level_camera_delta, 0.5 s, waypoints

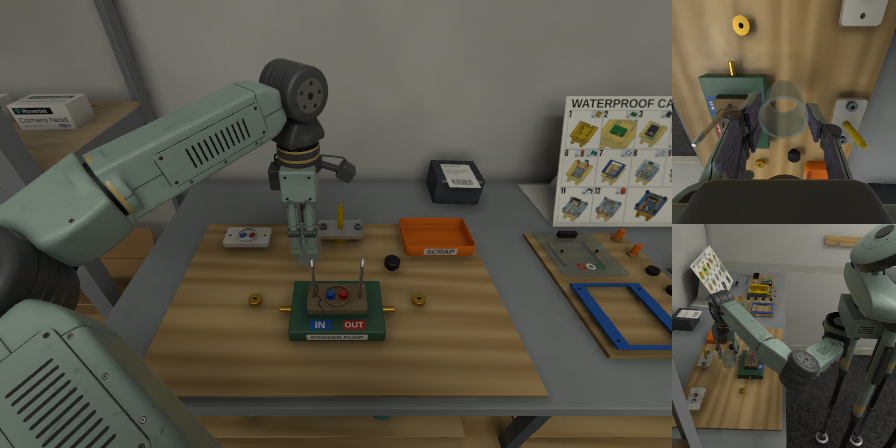R -55 372 433, 0 100 -1, 0 1 100, 51. Base. Head 0 39. Camera 1357, 0 63 78, 100 0 0

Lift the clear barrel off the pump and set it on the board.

R445557525501500500492 B500500500
